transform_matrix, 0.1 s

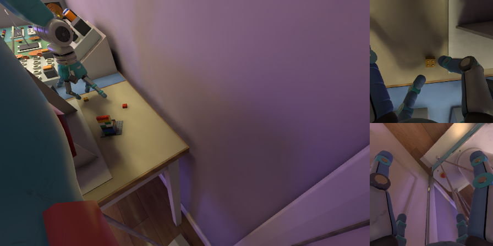R 122 -222 671, -1 0 -100, 0 100 0, 126, tips 0 -73 123, 72 0 123, 0 72 123, -72 0 123. L 194 701 836, -5 6 -100, -84 -54 1, 31, tips 0 22 123, 96 0 108, 0 -22 123, -96 0 108. Base. Head 47 45. Camera 131 59 1186, 48 52 -71, 73 -68 0
right matrix: -1.000 -0.001 -0.011 0.122 -0.001 1.000 -0.001 -0.222 0.011 -0.001 -1.000 0.671; gripper: 0.126; thumb: 0.000 -0.073 0.123; index: 0.072 0.000 0.123; middle: 0.000 0.072 0.123; ring: -0.072 0.000 0.123
left matrix: 0.542 -0.839 -0.048 0.194 -0.837 -0.544 0.061 0.701 -0.077 0.007 -0.997 0.836; gripper: 0.031; thumb: 0.000 0.022 0.123; index: 0.096 0.000 0.108; middle: 0.000 -0.022 0.123; ring: -0.096 0.000 0.108
base: 0.000 0.000 0.000
head: 0.820 0.785

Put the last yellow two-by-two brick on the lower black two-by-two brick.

right matrix: -1.000 -0.001 -0.011 0.122 -0.001 1.000 -0.001 -0.222 0.011 -0.001 -1.000 0.670
left matrix: 0.543 -0.839 -0.048 0.193 -0.836 -0.545 0.063 0.701 -0.079 0.006 -0.997 0.836; middle: 0.000 -0.021 0.124; ring: -0.096 0.000 0.109
head: 0.818 0.784
